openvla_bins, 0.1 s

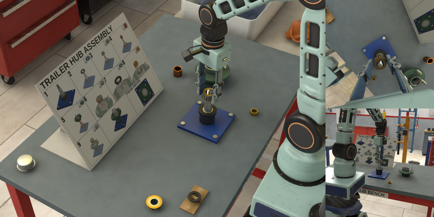R 138 -49 1442, 0 73 68, -68 -50 54, 46. Base. Camera 1076, 0 -73 -68

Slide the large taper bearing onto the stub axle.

128 131 131 128 128 128 68 128 128 128
